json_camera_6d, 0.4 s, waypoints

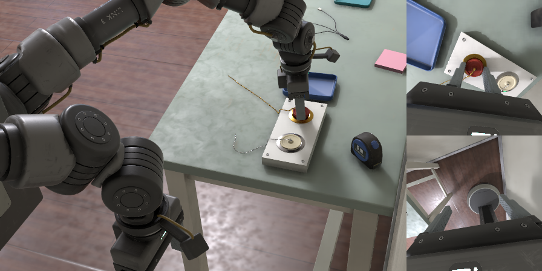R -63 201 843, 10 73 68, -42 65 -64, 110. L 235 -66 1419, 18 73 66, -8 68 -73, 39. Camera 982, -10 -73 -68
{"right": {"position": [-0.063, 0.201, 0.843], "rotation": [0.904, 0.219, -0.367, -0.416, 0.647, -0.639], "gripper": 0.110}, "left": {"position": [0.235, -0.066, 1.419], "rotation": [0.980, -0.079, -0.182, -0.079, 0.684, -0.725], "gripper": 0.039}}

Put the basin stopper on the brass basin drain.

{"right": {"position": [-0.063, 0.201, 0.843], "rotation": [0.904, 0.220, -0.367, -0.416, 0.647, -0.639], "gripper": 0.110}, "left": {"position": [0.235, -0.062, 1.422], "rotation": [0.980, -0.080, -0.182, -0.079, 0.684, -0.725], "gripper": 0.027}}
